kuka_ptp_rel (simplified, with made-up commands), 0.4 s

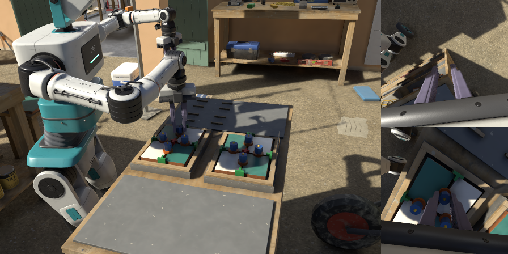R joints 82 26 -82 99 -96 96 -26, 445 -79 67, 0 0 -100, 99 15 0, 25. L joints 102 82 -93 113 95 -97 -6, 377 411 126, 0 0 -100, 60 80 0, 29. Torso joints 368. Camera 557 -1146 659, -6 87 -48, 100 4 -4

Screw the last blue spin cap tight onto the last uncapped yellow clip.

R: PTP_REL {A1 -1.28, A2 -0.27, A3 1.51, A4 -0.21, A5 -1.03, A6 1.27, A7 47.82}
R: GRIP(0.0)
L: PTP_REL {A1 -0.02, A2 -0.04, A3 -0.01, A4 -0.06, A5 0.00, A6 0.01, A7 -0.01}
